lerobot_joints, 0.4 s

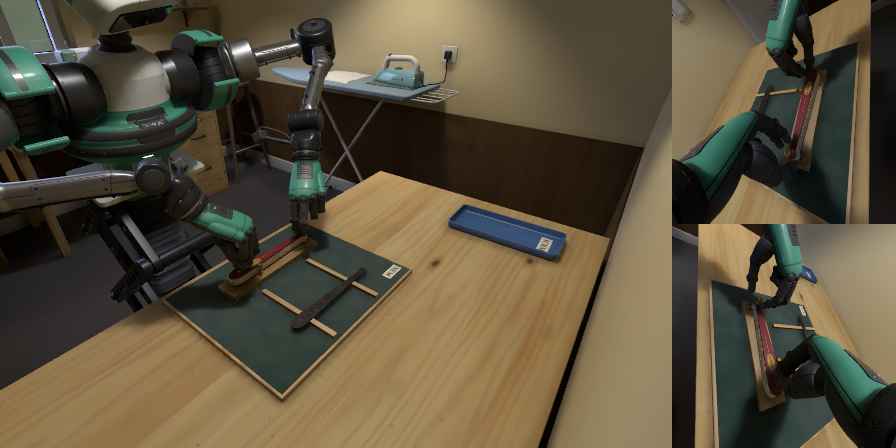R joints 83 53 -85 118 -113 52 -161, 470 -64 70, 0 0 -100, 64 77 0, 0, tips 15 41 124, 24 50 125, 7 50 126, -10 41 60, -22 40 55. L joints 122 54 -128 119 83 -32 17, 468 110 71, -2 1 -100, -65 76 2, 29, tips 15 -25 124, 24 -69 126, 6 -68 125, -10 -40 66, -21 -39 60. Torso joints 218. Base. Camera 981 -398 508, -54 66 -52, 78 63 -1
{"right_j1.pos": 83.1, "right_j2.pos": 53.1, "right_j3.pos": -84.5, "right_j4.pos": 117.9, "right_j5.pos": -113.0, "right_j6.pos": 52.3, "right_j7.pos": -161.5, "right_grip.pos": 0, "right_thumb_x.pos": 15.2, "right_thumb_y.pos": 41.1, "right_thumb_z.pos": 124.4, "right_index_x.pos": 23.6, "right_index_y.pos": 50.4, "right_index_z.pos": 125.3, "right_middle_x.pos": 6.6, "right_middle_y.pos": 50.2, "right_middle_z.pos": 125.5, "right_ring_x.pos": -9.8, "right_ring_y.pos": 41.2, "right_ring_z.pos": 60.5, "right_little_x.pos": -21.5, "right_little_y.pos": 40.4, "right_little_z.pos": 54.9, "left_j1.pos": 122.5, "left_j2.pos": 54.0, "left_j3.pos": -128.2, "left_j4.pos": 118.9, "left_j5.pos": 82.9, "left_j6.pos": -32.1, "left_j7.pos": 17.3, "left_grip.pos": 30, "left_thumb_x.pos": 15.3, "left_thumb_y.pos": -25.1, "left_thumb_z.pos": 124.0, "left_index_x.pos": 23.8, "left_index_y.pos": -68.7, "left_index_z.pos": 125.6, "left_middle_x.pos": 5.9, "left_middle_y.pos": -68.4, "left_middle_z.pos": 125.3, "left_ring_x.pos": -9.7, "left_ring_y.pos": -40.1, "left_ring_z.pos": 65.7, "left_little_x.pos": -21.4, "left_little_y.pos": -39.0, "left_little_z.pos": 59.6, "t1.pos": 218.0, "forward.pos": 0.0, "left.pos": 0.0, "turn_left.pos": 0.0}

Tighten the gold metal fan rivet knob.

{"right_j1.pos": 82.9, "right_j2.pos": 53.1, "right_j3.pos": -84.5, "right_j4.pos": 117.8, "right_j5.pos": -113.0, "right_j6.pos": 52.2, "right_j7.pos": -161.7, "right_grip.pos": 0, "right_thumb_x.pos": 15.3, "right_thumb_y.pos": 44.8, "right_thumb_z.pos": 123.4, "right_index_x.pos": 23.7, "right_index_y.pos": 48.8, "right_index_z.pos": 124.9, "right_middle_x.pos": 6.3, "right_middle_y.pos": 48.7, "right_middle_z.pos": 124.8, "right_ring_x.pos": -9.9, "right_ring_y.pos": 41.3, "right_ring_z.pos": 60.2, "right_little_x.pos": -21.2, "right_little_y.pos": 40.4, "right_little_z.pos": 54.9, "left_j1.pos": 108.1, "left_j2.pos": 51.8, "left_j3.pos": -112.1, "left_j4.pos": 126.5, "left_j5.pos": 48.1, "left_j6.pos": -63.5, "left_j7.pos": 79.2, "left_grip.pos": 30, "left_thumb_x.pos": 15.4, "left_thumb_y.pos": -25.5, "left_thumb_z.pos": 124.1, "left_index_x.pos": 23.6, "left_index_y.pos": -68.0, "left_index_z.pos": 125.6, "left_middle_x.pos": 5.9, "left_middle_y.pos": -67.9, "left_middle_z.pos": 125.3, "left_ring_x.pos": -9.8, "left_ring_y.pos": -40.1, "left_ring_z.pos": 65.6, "left_little_x.pos": -20.7, "left_little_y.pos": -39.2, "left_little_z.pos": 59.4, "t1.pos": 218.8, "forward.pos": -0.1, "left.pos": 0.2, "turn_left.pos": 0.0}
